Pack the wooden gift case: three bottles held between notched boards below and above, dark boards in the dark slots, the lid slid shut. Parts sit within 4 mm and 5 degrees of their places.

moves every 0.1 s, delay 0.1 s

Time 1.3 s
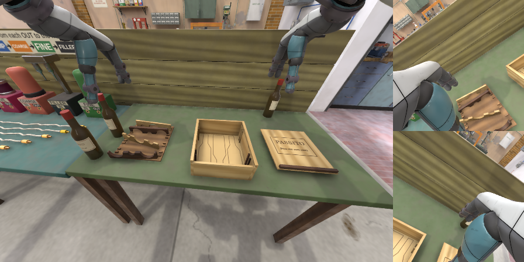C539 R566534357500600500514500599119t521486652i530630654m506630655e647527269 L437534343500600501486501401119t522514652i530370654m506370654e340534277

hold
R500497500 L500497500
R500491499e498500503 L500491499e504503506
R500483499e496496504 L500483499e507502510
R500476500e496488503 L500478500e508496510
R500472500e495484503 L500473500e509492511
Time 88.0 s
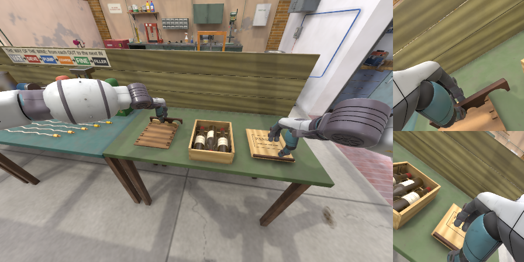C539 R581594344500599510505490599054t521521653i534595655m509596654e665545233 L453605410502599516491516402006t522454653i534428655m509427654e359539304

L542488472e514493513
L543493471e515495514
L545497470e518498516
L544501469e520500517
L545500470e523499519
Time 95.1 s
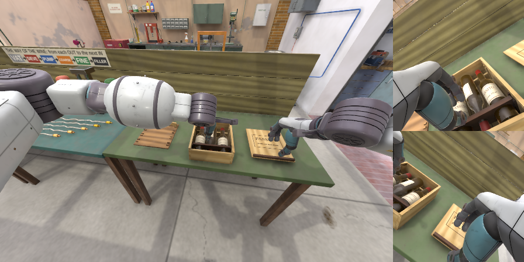C539 R581594343500599510505490599054t521521653i534595655m509596654e665545233 L513601368503599511489511401020t521463654i534422654m509421654e393536328

hold
Lt500501500i500497501m500501500
Lt500512502i499484503m499508495
Lt500528502i498468503m498522472
Lt500542499i490458498m499524451
Lt501535497i493469496m500510453
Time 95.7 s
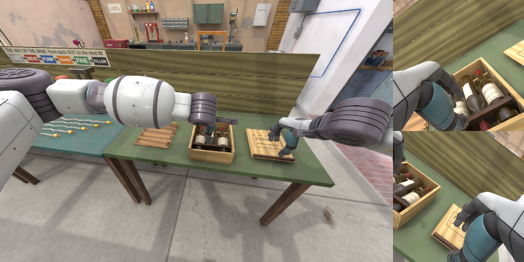C539 R581594343500599510505490599054t521521653i534595655m509596654e665545233 L513601368503599510489511401043t521482656i532397658m507440634e393536328

Lt501522497i493482495m501503473
Lt500511498i495493498m501501491
Lm501500494
hold
hold
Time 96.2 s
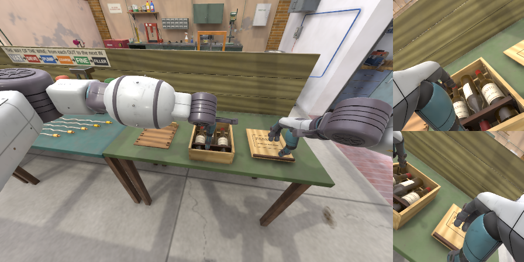C539 R581594343500599510505490599054t521521653i534595655m509596654e665545233 L513601368503599510489511401084t521513652i522371653m508446594e393536328

hold
L500500501t500496501i500503501
L496500504t500492501i500510502
L491501508t500490501i500513502
L482503515t500490500i500512500
L475504521t500490500i500510500e481500490
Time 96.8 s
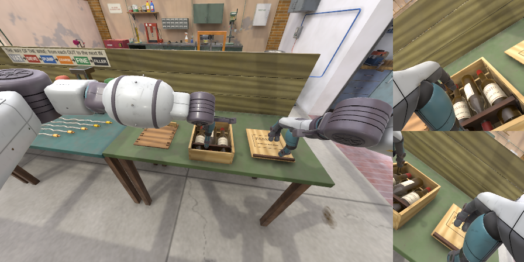C539 R581594343500599510505490599054t521521653i534595655m509596654e665545233 L510601370503599510489511401069t522504653i521383655m509445593e390537327

L467505528t500490500i500510500e474499486
L462505532499500500500t500489500i500510500e472501484
L458506534t500489500i500510500e472502483
L458506534500499500500t500489500i500510500e475503484
L459506535500499500500t499490500i500511500e480503486
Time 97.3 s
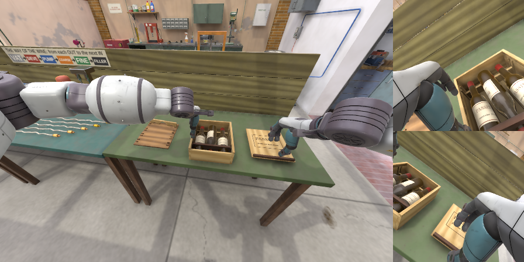C539 R581593343500599510505490599054t521521653i534595655m509596654e665545233 L491604386502600509489510401044t522487653i522399655m509445593e376537319

L460506535t500490500i501511500e482502487
L459506535500500500500t500491500i501511500e484502488
L459506534t500491500i501511500e486503489
L459505534500499500500t500491500i500505500e489502491
L459507534t500494500e490503492
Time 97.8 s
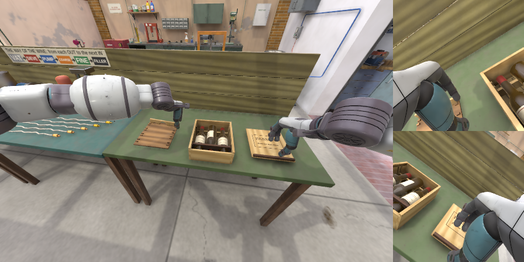C539 R581594343500599510505490599054t521521653i534595655m509596654e665545233 L470608405502600509489509401021t521472653i523417655m509445593e368538313

L459507534499499500500t501497499i501506499m500500499e491504493
L459506535t500501500i500502500m500501500e495503496
L459505535500500501500t500498500i500501500m500500501e497501497
L460506534t500497500e499502499
L462508532t500498500i500503500e500505500
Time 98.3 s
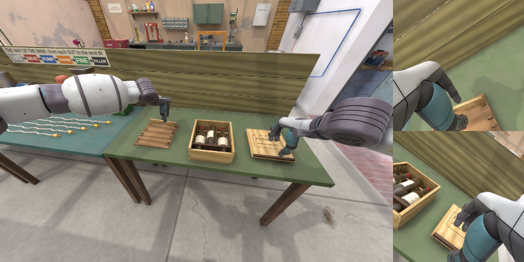C539 R581594344500599510505490599054t521521653i534595655m509596654e665545233 L448611423501600507490507401015t522468653i523419655m509446593e366540311

L466510529500499500500t500492498i501510498m500500497e502506502
L474509523t500498500i500499500m499500500e504504504
L482511516m500500501
L490508509i499495501
L495507503
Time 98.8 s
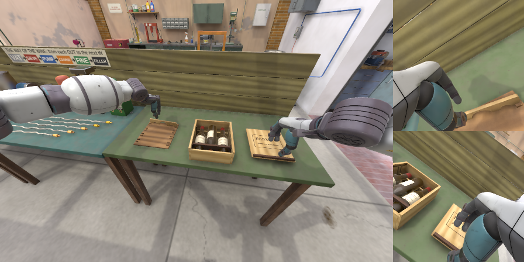C539 R581594343500599510505490599054t521521653i534595655m509596654e665545232 L433616435501600506491506401011t522464653i523420655m509445593e367542312

hold
hold
hold
hold
L501503500t500499500i500502500
L500507500i500501500
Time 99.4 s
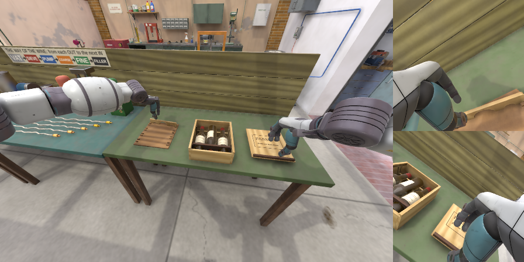C539 R581594343500599510505490599054t521521653i534595655m509596654e665545233 L433617436501600507491507401011t522464653i523420655m509445593e367542312

L500513500t500494499i501506499m500500498
L500517500t500499500i500502500m499500500
L501519500
L500518500t500494499i501506499m500500499
L500513500t500500501i500499500m501500500
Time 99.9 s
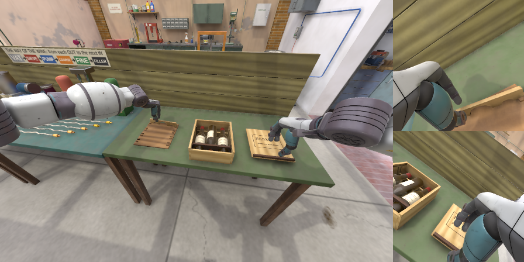C539 R581594343500599510505490599054t521521653i534595655m509596654e665545233 L433625436501600507491507401007t522462653i524423655m508445593e368546313

L500508500t500499500i500501500
Lt500502501i500497501m500500501
L500501500i500498500
hold
hold
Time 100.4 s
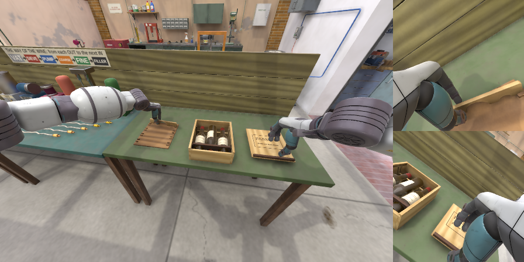C539 R581594343500599510505490599054t521521653i534595655m509596654e665545233 L433628436501600507491507401006t521461654i524423655m509445593e368548313

Lt500497500i500501501
Lt500494500i500503501
Lt500494500i500505500
Lt500494500i501507500
Lt500495500i501507500
Lt500495500i501507500
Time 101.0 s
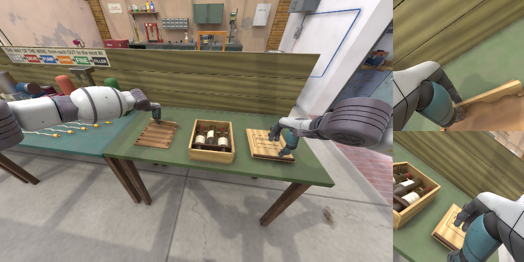C539 R581594343500599510505490599054t521521653i534595655m509596654e665545233 L433628436501600507491507401000t522454654i524428656m509445593e368547313

Lt500493497i501508497m500500499
Lt501486495i502514494m500501496
L500500500t502480492i503519492
L500497500m500500496e500495500
L501492500i503519493m500500496
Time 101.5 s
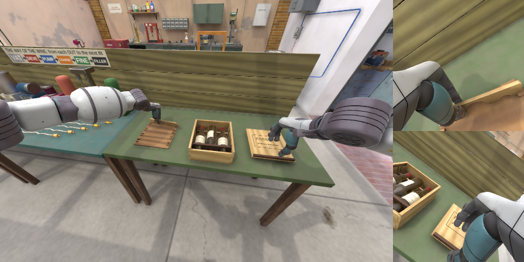C539 R581594343500599510505490599054t521521653i534595655m509596654e665545232 L433628436501600507491507401000t521452653i524431655m509446589e368547313

L504484499m500500496
L508478496m500500496
L517470494500499500500
L525466491500498500500m500500496e503484503
L534467487499498500500e507483506
